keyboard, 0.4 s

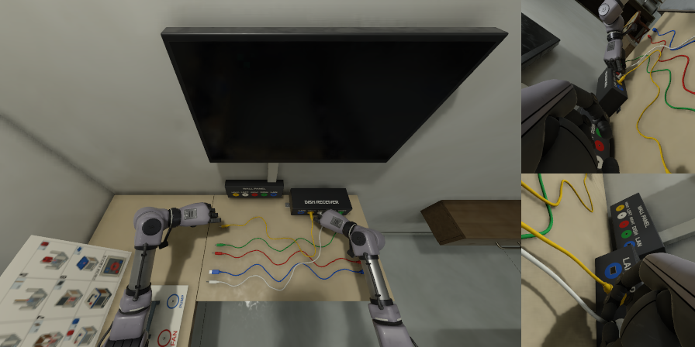R 282 779 286, 0 85 52, -91 -22 36, 0, tips 14 39 107, 21 53 110, 5 45 63, -12 44 55, -28 40 51. L -190 666 243, 27 91 31, -95 30 -8, 10, tips 16 -29 108, 22 -64 109, 5 -43 74, -11 -40 66, -27 -38 59. Base. Head 0 55. Camera 809, 0 82 57, 100 0 0

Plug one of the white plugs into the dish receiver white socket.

R> a1 r1 w4 thumb 0 -3 2 index 0 2 1
